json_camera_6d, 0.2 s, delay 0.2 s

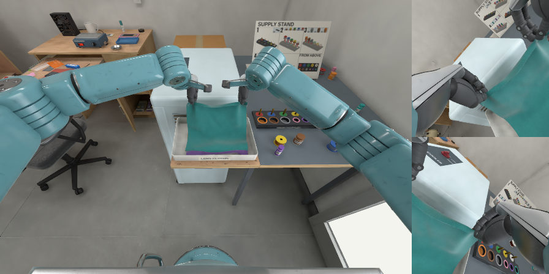R 135 -135 577, 0 57 82, 13 -82 56, 0, tips 14 43 122, 22 54 124, 4 54 124. L -50 -133 576, 0 57 82, -13 81 -57, 0, tips 15 -44 122, 22 -54 125, 4 -53 124. Base. Head 0 50. Camera 518, 0 -64 -77
{"right": {"position": [0.135, -0.135, 0.577], "rotation": [-0.991, -0.106, 0.075, 0.130, -0.817, 0.561], "gripper": 0.000, "thumb": [0.014, 0.043, 0.122], "index": [0.022, 0.054, 0.124], "middle": [0.004, 0.054, 0.124]}, "left": {"position": [-0.050, -0.133, 0.576], "rotation": [0.992, 0.107, -0.070, -0.128, 0.812, -0.569], "gripper": 0.000, "thumb": [0.015, -0.044, 0.122], "index": [0.022, -0.054, 0.125], "middle": [0.004, -0.053, 0.124]}, "base": [0.000, 0.000, 0.000], "head": [0.002, 0.879]}

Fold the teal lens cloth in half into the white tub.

{"right": {"position": [0.135, -0.136, 0.605], "rotation": [-0.992, -0.105, 0.076, 0.130, -0.814, 0.567], "gripper": 0.000, "thumb": [0.017, 0.056, 0.116], "index": [0.020, 0.043, 0.120], "middle": [0.005, 0.050, 0.122]}, "left": {"position": [-0.051, -0.136, 0.605], "rotation": [0.992, 0.107, -0.070, -0.128, 0.814, -0.566], "gripper": 0.000, "thumb": [0.017, -0.057, 0.117], "index": [0.020, -0.041, 0.119], "middle": [0.005, -0.048, 0.122]}, "base": [0.000, 0.000, 0.000], "head": [0.000, 0.879]}
